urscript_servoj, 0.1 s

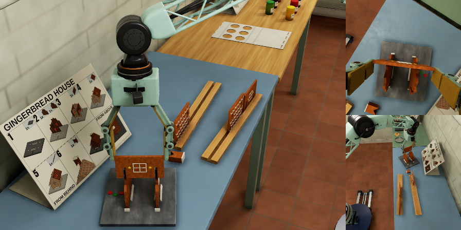R joints -36 58 54 11 66 -82, 837 656 204, -7 16 -98, 92 40 0, 136. Torso joints 155. Base. Camera 367 1457 993, 34 -74 -58, -91 -41 -1
servoj([-0.6276, 1.0080, 0.9475, 0.1865, 1.1569, -1.4309])
rq_move(59)
set_torso([0.155])
set_base([0.000, 0.000, 0.0000])

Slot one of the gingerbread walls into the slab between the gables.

servoj([-0.6276, 1.0192, 0.9644, 0.1889, 1.1277, -1.4367])
rq_move(60)
set_base([0.000, 0.000, -0.0001])
